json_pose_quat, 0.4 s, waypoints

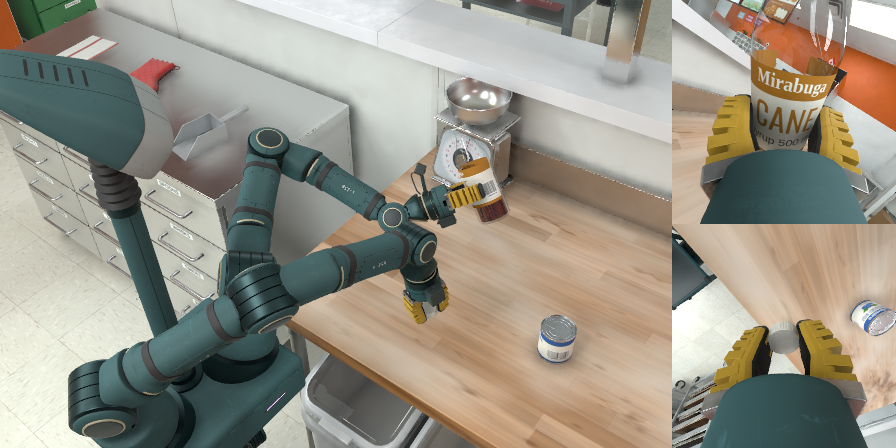R 351 396 192, 9 14 -99, 35 92 16, 27. L 286 675 295, 66 68 32, 51 -72 47, 60. Camera 932 -450 1331, -52 54 -66, 76 65 -7
{"right": {"position": [0.351, 0.396, 0.192], "rotation": [0.030, 0.178, 0.981, 0.076], "gripper": 0.027}, "left": {"position": [0.286, 0.675, 0.295], "rotation": [0.113, -0.461, -0.355, -0.805], "gripper": 0.060}}

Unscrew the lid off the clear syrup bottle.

{"right": {"position": [0.360, 0.399, 0.066], "rotation": [0.001, 0.350, 0.937, 0.006], "gripper": 0.004}, "left": {"position": [0.216, 0.790, 0.334], "rotation": [-0.002, -0.389, -0.511, -0.766], "gripper": 0.050}}
